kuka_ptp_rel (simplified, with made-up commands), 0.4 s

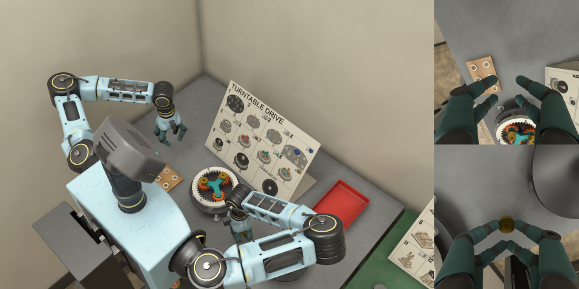R joints 98 36 -123 129 -104 64 32, 315 -107 57, 0 0 -100, -45 -89 0, 20, tips 19 -18 130, 19 19 131, -19 6 127, -19 -6 127. L joints 115 75 -122 123 91 -80 -149, 394 299 150, 0 0 -100, 97 -26 0, 29, tips 18 22 131, 19 -23 131, -19 -22 131, -19 22 131. Torso joints 671. Base. Camera -137 -506 1310, 42 45 -79, 69 -72 -4

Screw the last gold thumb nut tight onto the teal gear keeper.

R: PTP_REL {A1 3.52, A2 -3.93, A3 2.04, A4 -2.06, A5 6.24, A6 0.28, A7 -29.34}
R: GRIP(5.9)
L: PTP_REL {A1 0.02, A2 -0.02, A3 0.03, A4 0.06, A5 0.02, A6 -0.03, A7 0.08}
